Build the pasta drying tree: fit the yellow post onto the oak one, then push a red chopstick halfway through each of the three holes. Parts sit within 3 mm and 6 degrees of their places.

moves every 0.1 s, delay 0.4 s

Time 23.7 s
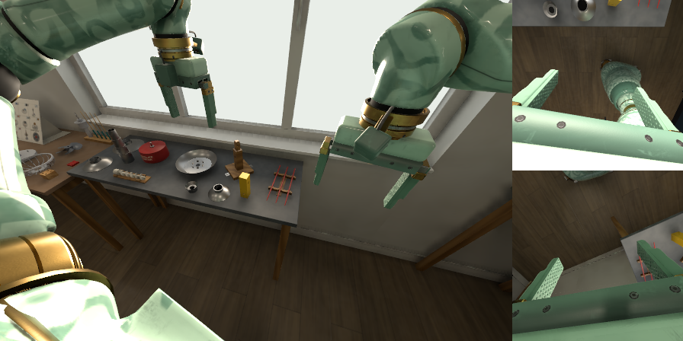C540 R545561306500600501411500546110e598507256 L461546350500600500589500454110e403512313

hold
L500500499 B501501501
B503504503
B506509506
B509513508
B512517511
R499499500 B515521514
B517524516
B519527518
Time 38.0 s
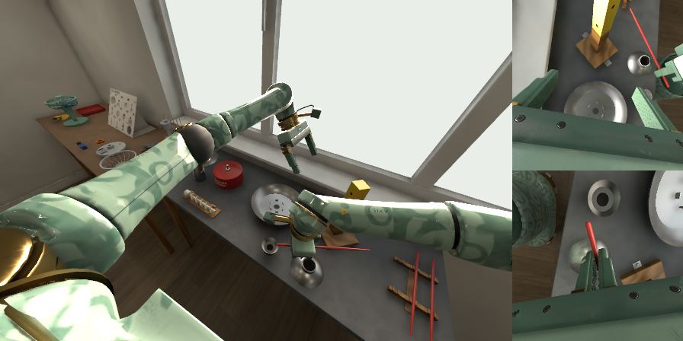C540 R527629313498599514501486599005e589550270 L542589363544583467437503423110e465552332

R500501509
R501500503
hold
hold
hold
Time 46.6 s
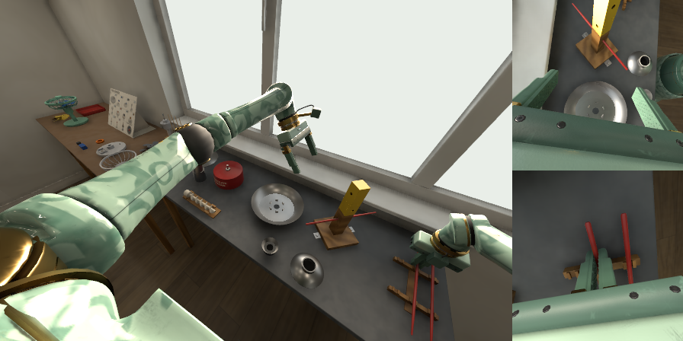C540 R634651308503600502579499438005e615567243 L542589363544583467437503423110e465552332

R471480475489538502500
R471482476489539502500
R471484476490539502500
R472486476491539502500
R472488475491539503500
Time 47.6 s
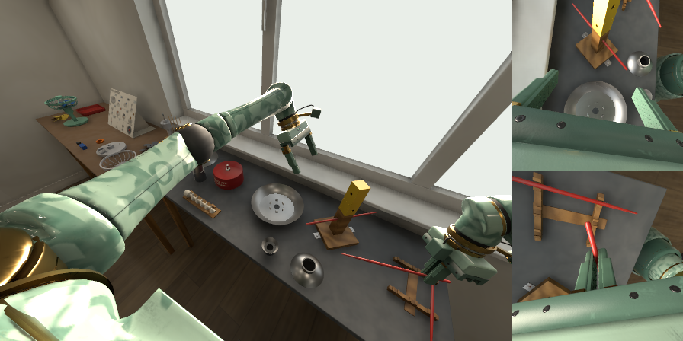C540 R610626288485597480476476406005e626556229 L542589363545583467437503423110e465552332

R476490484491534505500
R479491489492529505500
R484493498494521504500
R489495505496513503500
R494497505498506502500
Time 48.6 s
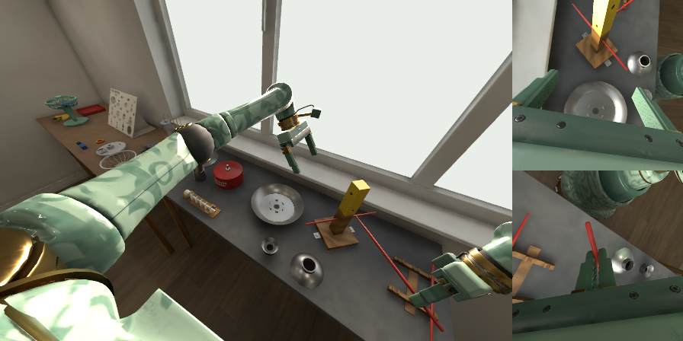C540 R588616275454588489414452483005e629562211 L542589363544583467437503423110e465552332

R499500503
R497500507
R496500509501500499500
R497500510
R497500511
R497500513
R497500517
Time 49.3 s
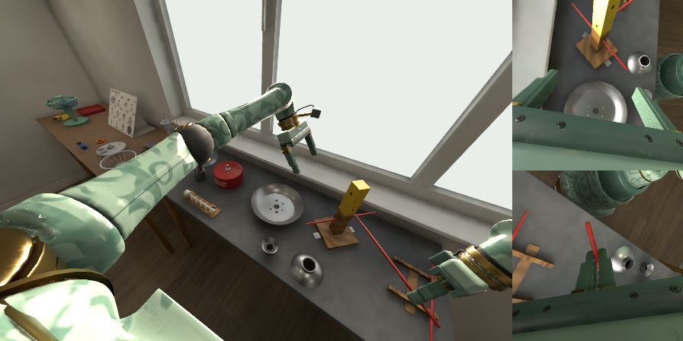C540 R587617277453588489414452483005e629563213 L542589363544583467437503423110e465552332

R495500521
R495499526
R494499529
R493500534
R493499538
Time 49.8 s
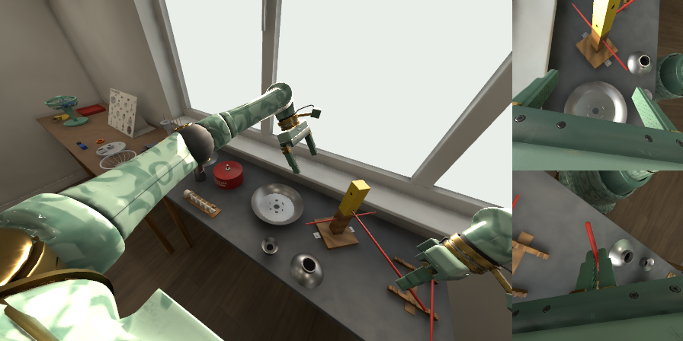C540 R586617284454588489413453483005e627564220 L542589363544583467437503423110e465552332

R493499539
R493500538
R494500532501501500500
R495499524
R497499513
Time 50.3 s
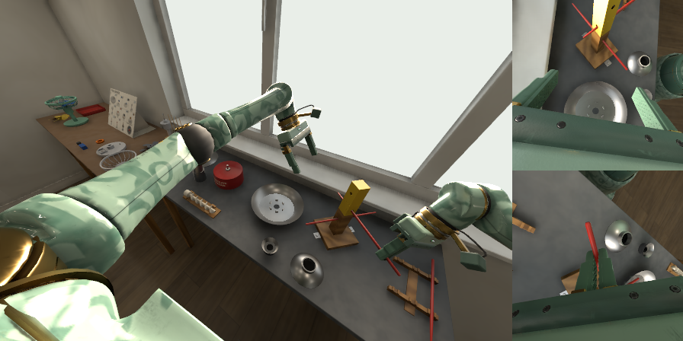C540 R582617301454588489414453483005e620564237 L542589363544583467437503423110e465552332

hold
hold
hold
hold
R500499499499500500525
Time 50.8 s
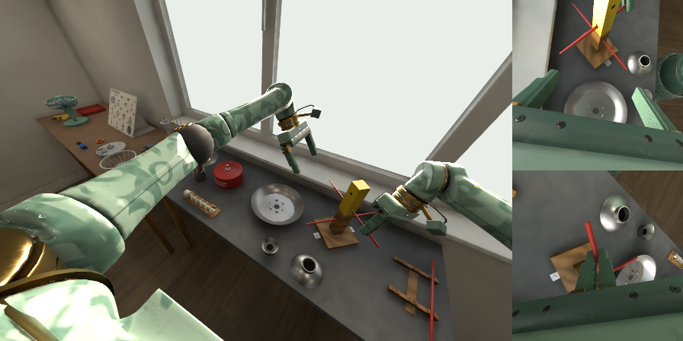C540 R580617316454588490413453483005e611562250 L542589363544583467437503423110e465552332

hold
R499500500
R499500500
R500498499
R505491498
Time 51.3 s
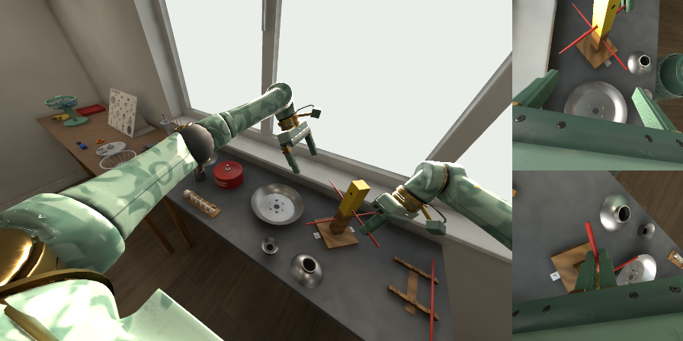C540 R580617316454588489413453484020e611562250 L542589363545583467437503423110e465552332

R510484497501499500500
R514484492501496500500
R519489487501492499500
R526499486502483497500
R533506486503474495500
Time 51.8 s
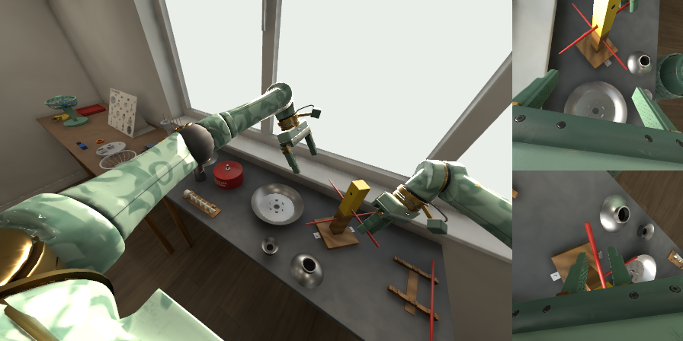C540 R581615316454588489413453484030e612561250 L542589363545583467437503423110e465552332

R536512488504468494500
R537515490505465494500
R536516491506464495500
R535516492507464495500
R534517494508464495500
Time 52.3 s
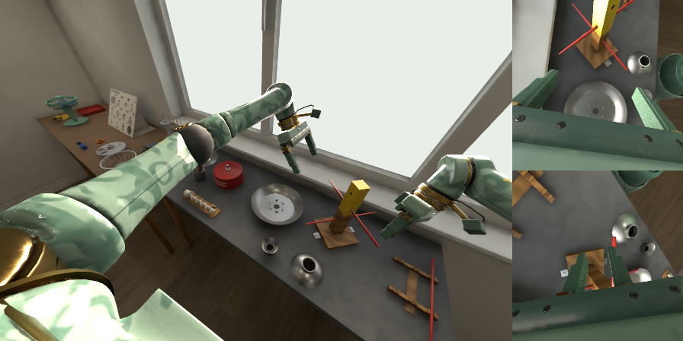C540 R593612310462591482419457460030e615555249 L542589363545583467437503423110e465552332

R533516495508464496500
R532515495508464497500
R531515495508463498500
R529515496508463499500
R528515497509464500500
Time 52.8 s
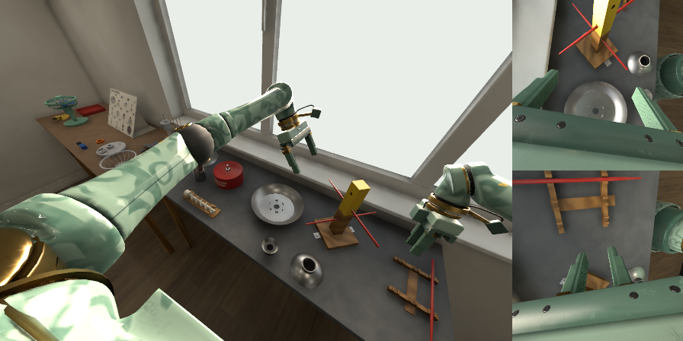C540 R613621306486596475459471413030e614552250 L542589363544583467437503423110e465552332

R527516496509464501500
R526516496508464501500
R524517497508466502500
R520518497508469503500
R514518497506477502500
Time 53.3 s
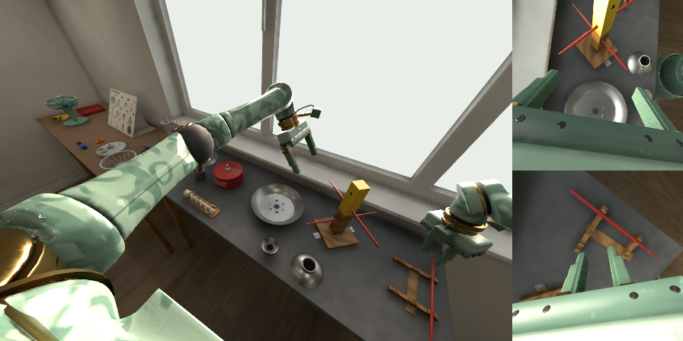C540 R630630304503599486525485404030e619554243 L542589363545583467437503423110e465552332

R509517497503486501500
R504510499501493501500
R500502500501498500500
hold
hold
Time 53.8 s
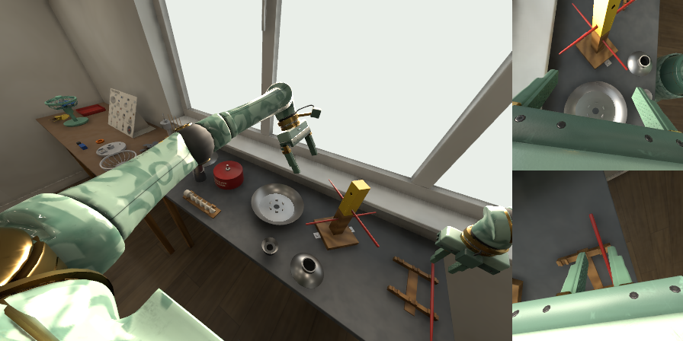C540 R641639302503600501575498434030e622559236 L542589363544583467437503423110e465552332

R500509499
R499517499
R499519499
R499518500
R500516500
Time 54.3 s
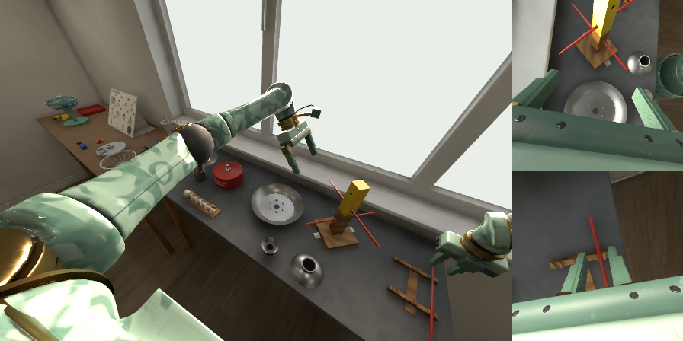C540 R642642302503600503579499438030e622560236 L542589363545583467437503423110e465552332

R499512500500500500470
R499506499
R500502499
hold
R500499499
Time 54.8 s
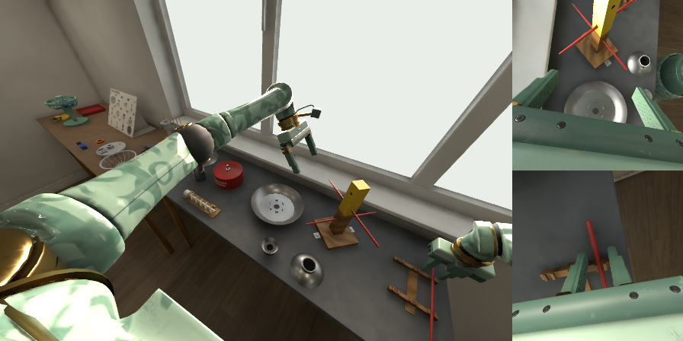C540 R642652302503600503579499438030e618566239 L542589363544583467437503423110e465552332

R500489499
R498475500500499500500
R488462500499494500500
R476455500498489500500
R465453501497484500500
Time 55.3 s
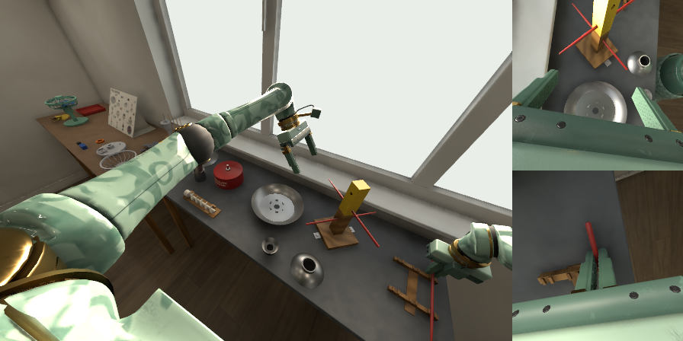C540 R642653302503600502579499438005e618567239 L542589363545583467437503423110e465552332

R459455501496480500500
R455458502496478500500
R452461503496476500500
R450464504496475499500
R449466505497475499500
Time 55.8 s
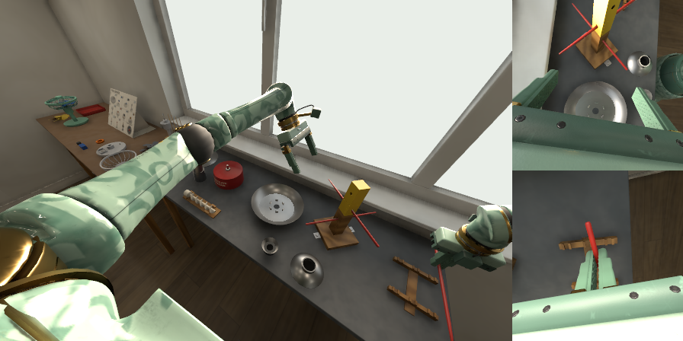C540 R633634302503600501587498451005e624555234 L542589363544583467437503423110e465552332

R448469505497474499500
R448472506498473498500
R447474507499473498500
R446476508499473498500
R446479509500472498500
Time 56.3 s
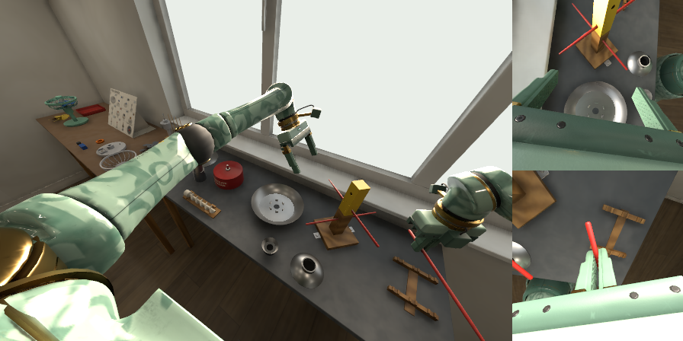C540 R607613304506600497600494493005e623542238 L542589363544583467437503423110e465552332

R446482510501471498500
R445485510501471498500
R445487511502471499500
R445490512502471500500
R445493513503470500500
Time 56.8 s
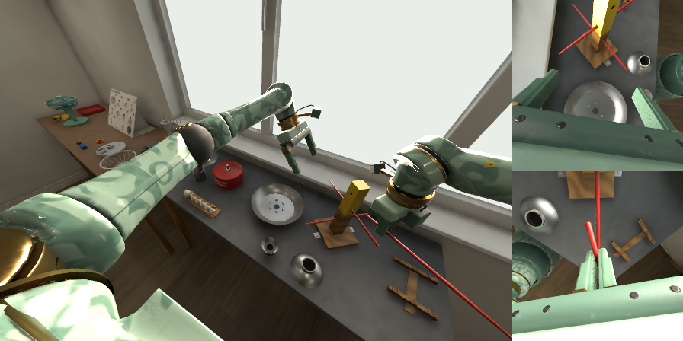C540 R578600309512599499589490544005e613531251 L542589363544583467437503423110e465552332

R445497514504469500500
R445500514504469501500
R446504515504469503500
R448507516504469504500
R457510515503472504500
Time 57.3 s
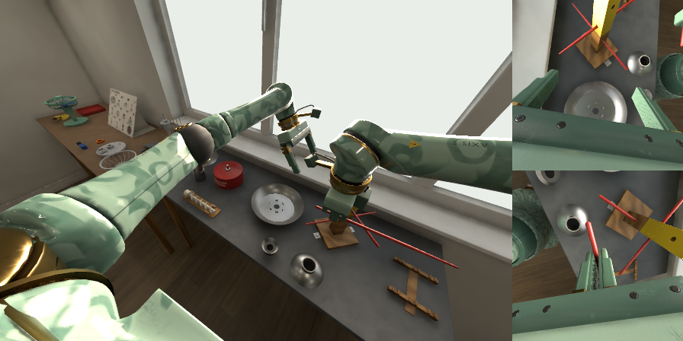C540 R548594315512599509552486584005e596526265 L542589363544583467437503423110e465552332

R467511513502477504500e483518509
R482510511502484503500
R495508509502490503500
R500504504501495502500
hold
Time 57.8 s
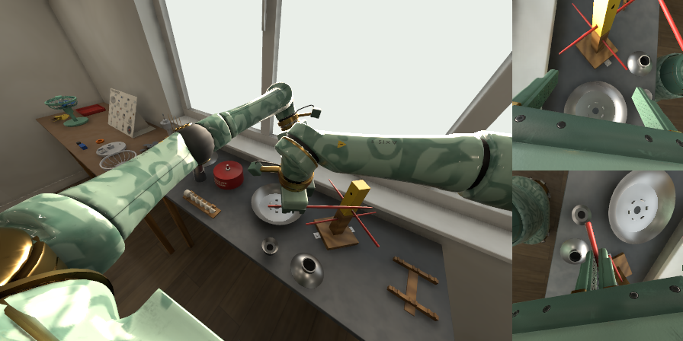C540 R520597323500598519498481598005e579529273 L542589363544583467437503423110e465552332

hold
hold
hold
hold
hold
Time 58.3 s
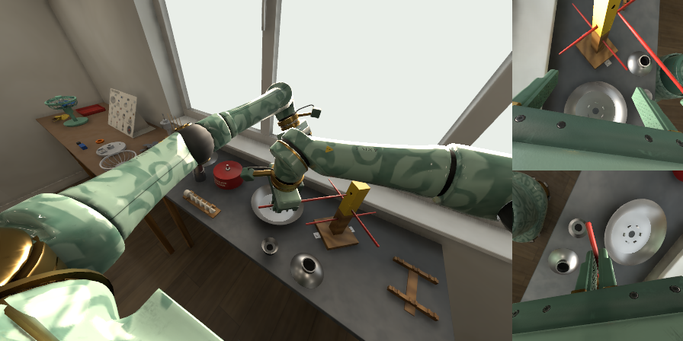C540 R515600327493598521482478596005e577534275 L542589363545583467437503423110e465552332

hold
R504500500
R508500501500500499500
R510500502
R511500502
R512500502
R514499502
R518499503
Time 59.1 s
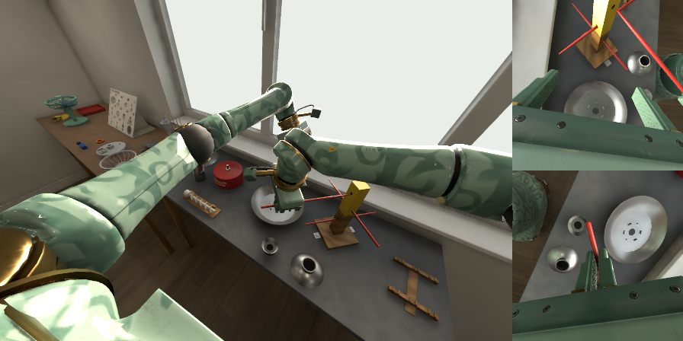C540 R517600327494598521482479596005e578534274 L542589363545583467437503423110e465552332

R522500504
R526500504
R529499504
R534499505
R538500507
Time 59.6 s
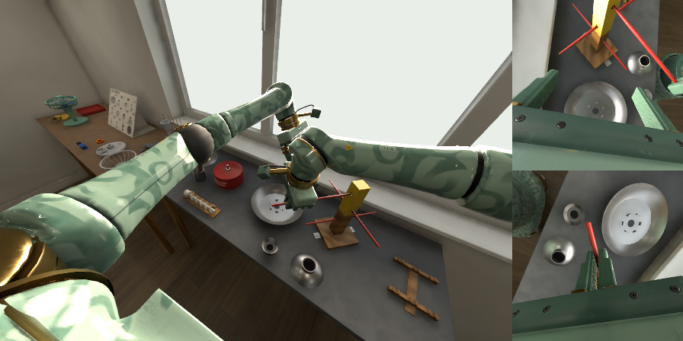C540 R526600329494598521482479596005e583534273 L542589363545583467437503423110e465552332

R539500507
R537499506
R531499505
R523500504
R512500502
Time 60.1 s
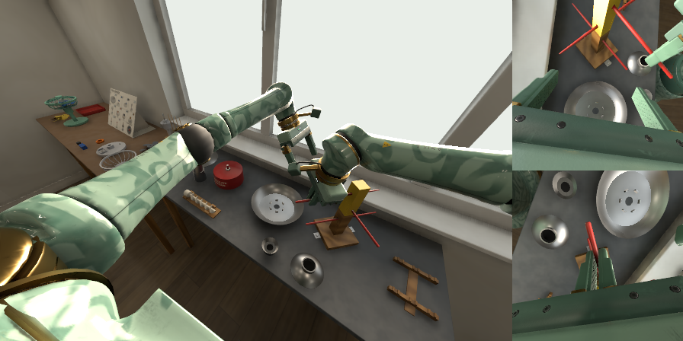C540 R544600333494598521482479596005e593534268 L542589363545583467437503423110e465552332

hold
hold
hold
hold
hold
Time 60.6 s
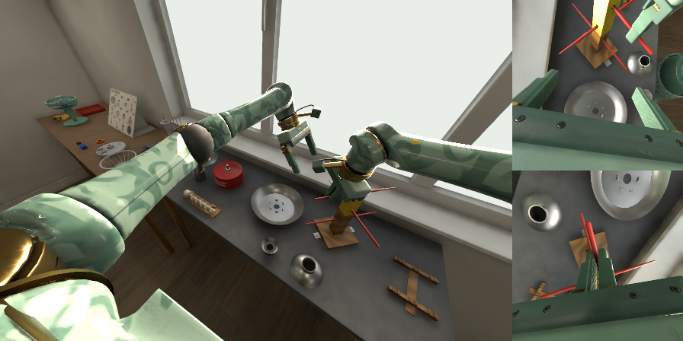C540 R557600335494598521482479596005e599534264 L542589363545583467437503423110e465552332

R499499499
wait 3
R499500500500500500525
hold
hold
R500499499
R499494497500500500540
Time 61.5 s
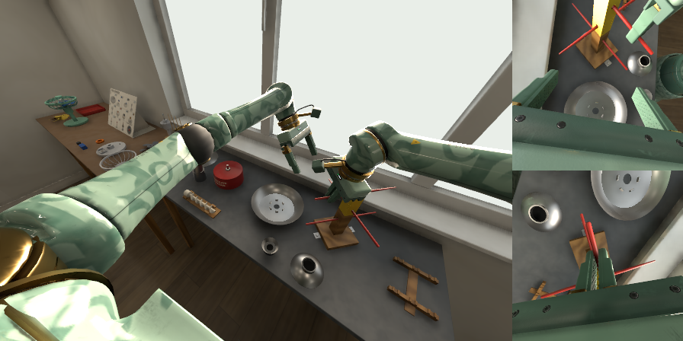C540 R556600335494598521482479596005e599534264 L542589363544583467437503423110e465552332

R496484495500500500540
R486475492500500500540
R473469488500500500540
R465467486
R463468485
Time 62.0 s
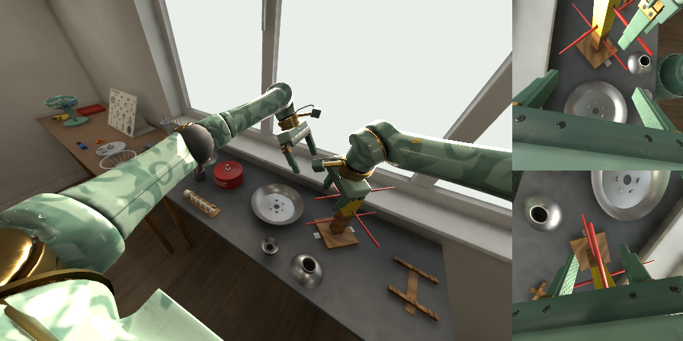C540 R556599334494598521482479596070e599534264 L542589363544583467437503423110e465552332

R467473487
R476480490
R485487494
hold
R498499499
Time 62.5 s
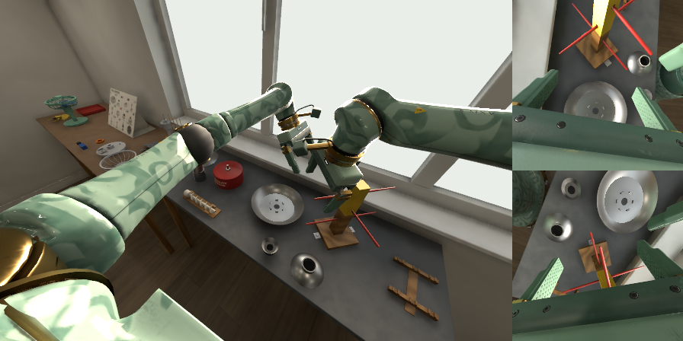C540 R540582328494598521482478596110e595524265 L542589363545583467437503423110e465552332

hold
hold
hold
hold
hold
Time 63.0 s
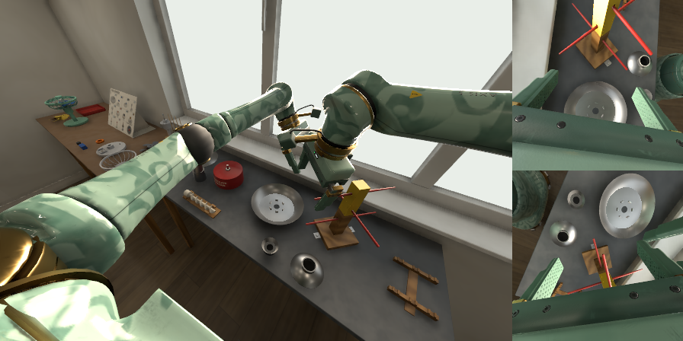C540 R534578326494598521482479596110e591520266 L542589363544583467437503423110e465552332

hold
hold
hold
hold
hold
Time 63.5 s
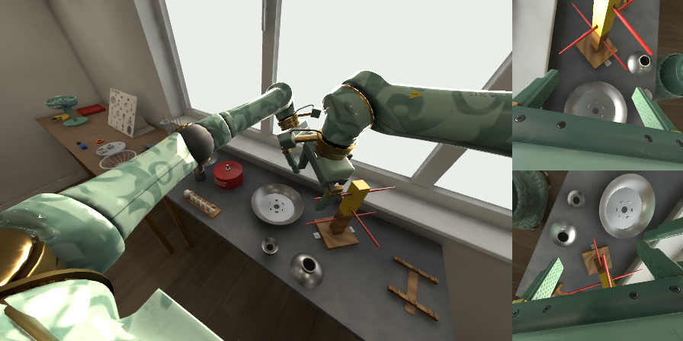C540 R534578326494598521482479596110e591520266 L542589363545583467437503423110e465552332

done
